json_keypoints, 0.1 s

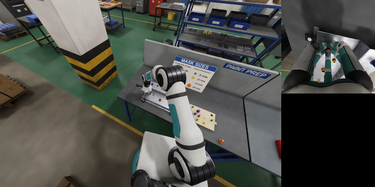R 593 281 51, 0 -4 -100, 56 -83 3, 7, tips 0 -12 146, 12 -4 146, 7 9 146, -6 8 147, -11 -3 147. Base. Camera 14 206 865, 57 14 -81, 24 -97 0
{"arm": {"points": [593.0, 285.7, 170.4, 585.4, 292.3, 50.1, 600.3, 270.2, 50.9], "thumb": [0.0, -12.4, 146.3], "index": [12.3, -4.3, 146.3], "middle": [6.7, 9.1, 146.4], "ring": [-6.3, 8.1, 147.3], "little": [-10.5, -3.0, 147.0]}, "base": [0.0, 0.0, 0.000]}

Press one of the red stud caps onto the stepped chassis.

{"arm": {"points": [592.9, 286.4, 173.3, 587.4, 290.3, 53.1, 598.6, 273.7, 53.7], "thumb": [0.0, -1.9, 140.5], "index": [-0.7, 0.4, 138.5], "middle": [-2.1, -1.6, 138.6], "ring": [4.9, -4.2, 137.3], "little": [1.6, -0.3, 140.1]}, "base": [0.1, 0.0, 0.000]}
